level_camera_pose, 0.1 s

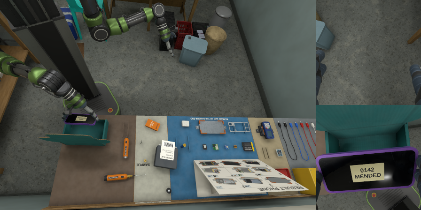R -298 799 260, -1 92 -40, -100 0 1, 126, tips 0 -80 143, 12 78 145, -12 78 145. L 198 780 797, 58 81 8, -6 13 -99, 126, tips 0 75 145, 12 -74 147, -12 -74 147. Base. Camera 958, 11 91 41, 99 -12 0
R425700315499592460400500501126t500500500i500500500m500500500 L549695449558581508494513401126t500500500i500500500m500500500 B500500500

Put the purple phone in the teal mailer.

R425710317499593462400500501126t500514505i500488504m500488504
